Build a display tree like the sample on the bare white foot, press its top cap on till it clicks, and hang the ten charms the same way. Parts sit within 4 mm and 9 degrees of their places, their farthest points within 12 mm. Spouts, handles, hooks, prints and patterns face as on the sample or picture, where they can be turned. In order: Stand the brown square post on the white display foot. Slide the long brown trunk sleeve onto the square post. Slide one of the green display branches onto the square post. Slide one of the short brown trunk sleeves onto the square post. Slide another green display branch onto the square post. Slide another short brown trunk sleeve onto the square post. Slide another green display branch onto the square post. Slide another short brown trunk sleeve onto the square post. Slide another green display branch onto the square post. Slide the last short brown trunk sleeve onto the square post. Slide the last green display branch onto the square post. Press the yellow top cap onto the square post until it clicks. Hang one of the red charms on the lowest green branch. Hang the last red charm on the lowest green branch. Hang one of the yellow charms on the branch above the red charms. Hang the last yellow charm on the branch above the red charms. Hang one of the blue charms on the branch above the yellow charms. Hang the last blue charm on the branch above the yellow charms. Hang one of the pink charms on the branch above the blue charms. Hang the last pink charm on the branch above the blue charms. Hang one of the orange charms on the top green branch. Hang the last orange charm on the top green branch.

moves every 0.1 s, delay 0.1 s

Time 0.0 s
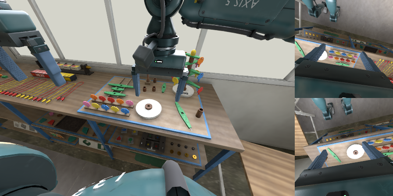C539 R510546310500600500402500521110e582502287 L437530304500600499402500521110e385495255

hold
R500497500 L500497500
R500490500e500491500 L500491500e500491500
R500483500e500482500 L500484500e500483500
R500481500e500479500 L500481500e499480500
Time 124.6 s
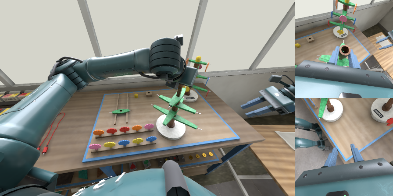C539 R616583330444581517528500596042e634546246 L539550337548562562579500439029e443535324

L500521502
L500525503
L500524502e496509500
Re500497500 L500520501e497507501
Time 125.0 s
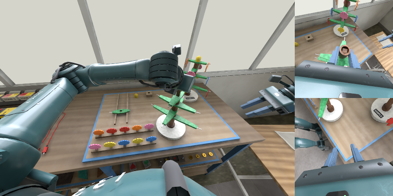C539 R616583330444581517528499596042e634546246 L539558338548562562579499439029e442539324

L500514500
L499510500
hold
hold
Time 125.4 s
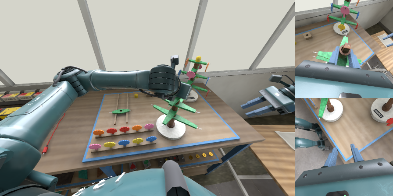C539 R616583330444581517528499596042e634545246 L539564338548562562579499439029e441542324

hold
L501502500500499500514
hold
hold
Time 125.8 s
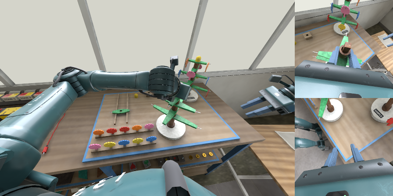C539 R616583330444581517528499596042e634545246 L539565338548561563580500439034e441542324

hold
L497497498
L494492493
L489487487500501501500
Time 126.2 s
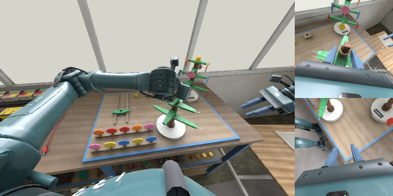C539 R616583330444581517528500596042e634545246 L539564338548561563580499440043e441542324

L484483482
L479484485499503501500
L474490492498506501500
L467500503497510503500
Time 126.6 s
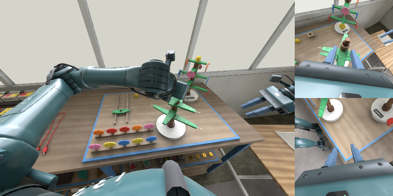C539 R616583330444581517528499596042e634545246 L532558332549562562579500438043e436539323

L461509512496513504500
L457516517496515505500
L455520518496515505500e441507470
L454523518496514505500
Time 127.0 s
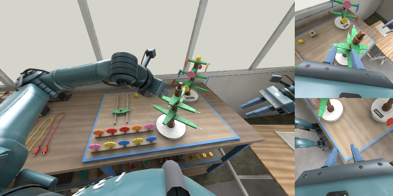C539 R616583330444581517528499596042e634545246 L517561335555568549567500426043e415542316

L455525518497513504500
L456527518498512504500
L457529517499511503500
L458532517499511503500
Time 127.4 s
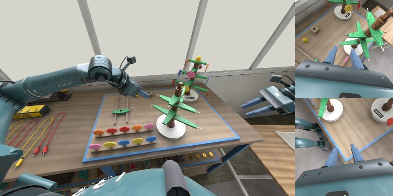C539 R616583330444581517528500596042e634545246 L499571343559573535552500415043e395545303

L459534516499511503500
L461535516499510502500
L462536516500510501500
L463537517500510501500
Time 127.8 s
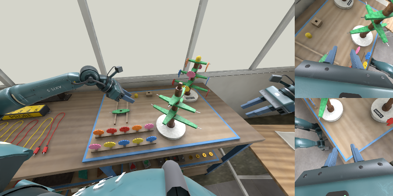C539 R616583330444581517528499596042e634545246 L482585349561575525539499408043e387548293

L464537518501510501500
L465537518501510500500
L466537518501510499500
L469536517501510499500e506509506
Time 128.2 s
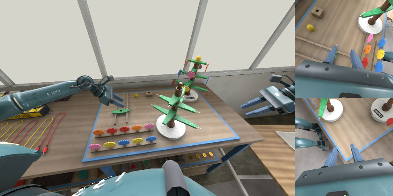C539 R616583330444581517528499596042e634545246 L466600357564575517526500403043e385551289

L473533516501509499500e508510508
L483527512501506500500
L493521507500503500500
L500513503
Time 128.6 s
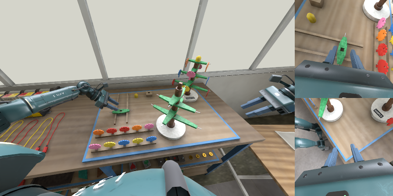C539 R616583330444581517528500596042e634545246 L455614363566574509514500401043e388556292

L501506501
hold
hold
hold
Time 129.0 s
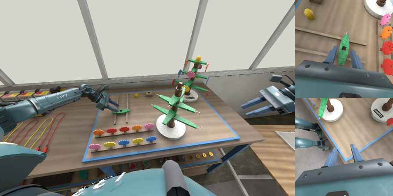C539 R616583330444581517528499596042e634545246 L455617364566574509513500401043e389557293

hold
L502504499
L505509498
L508515498500501500500
L508516500
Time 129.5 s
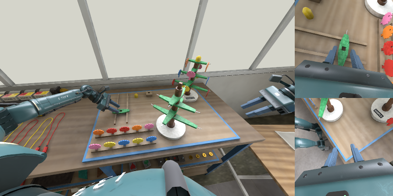C539 R616583330444581517528499596042e634545246 L457619363566574509513500401043e389558293

L507514501
L505510501
hold
hold
